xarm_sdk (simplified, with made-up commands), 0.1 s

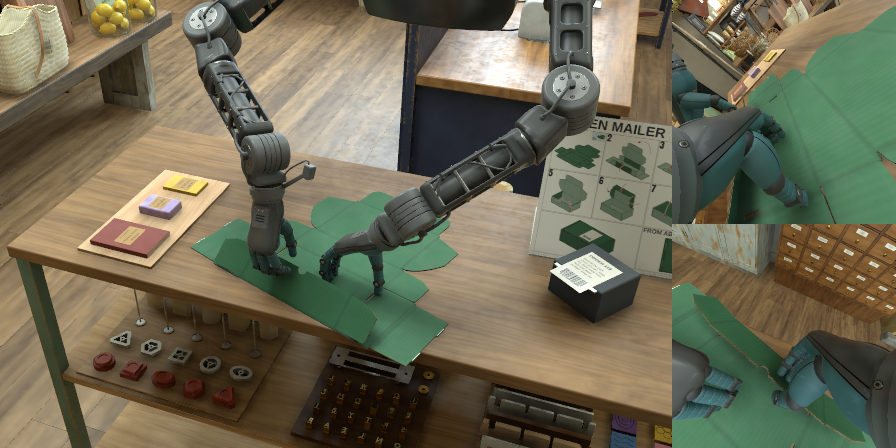R 547 -147 900, -37 22 -90, 91 -9 -40, 23, tips 15 27 124, 21 65 125, 3 65 126, -13 67 121. L 510 -22 856, 10 -4 -99, 24 97 -1, 86, tips 18 6 124, 21 -96 125, 3 -95 125, -12 -96 122. Base. Camera 1600 309 1776, -78 -26 -57, -33 94 1
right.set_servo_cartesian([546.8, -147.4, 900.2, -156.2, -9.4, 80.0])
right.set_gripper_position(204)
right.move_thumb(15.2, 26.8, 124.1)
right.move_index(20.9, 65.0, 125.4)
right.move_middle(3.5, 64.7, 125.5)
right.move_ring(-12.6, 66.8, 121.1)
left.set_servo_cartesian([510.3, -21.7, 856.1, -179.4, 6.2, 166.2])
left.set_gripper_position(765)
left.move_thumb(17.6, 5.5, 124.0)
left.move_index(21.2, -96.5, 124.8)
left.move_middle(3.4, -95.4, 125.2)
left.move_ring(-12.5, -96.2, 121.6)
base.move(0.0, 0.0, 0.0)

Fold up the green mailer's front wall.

right.set_servo_cartesian([557.6, -149.8, 908.2, -155.7, -9.4, 79.9])
right.set_gripper_position(130)
right.move_thumb(15.2, 30.8, 124.1)
right.move_index(20.9, 60.4, 125.6)
right.move_middle(4.5, 58.6, 125.5)
right.move_ring(-12.6, 62.8, 121.2)
left.set_servo_cartesian([506.8, -17.9, 843.6, -178.7, 6.3, 166.0])
left.set_gripper_position(631)
left.move_thumb(14.9, 0.8, 124.3)
left.move_index(20.9, -95.1, 125.1)
left.move_middle(3.7, -95.3, 125.3)
left.move_ring(-12.5, -96.7, 121.6)
base.move(0.2, 0.0, 0.0)
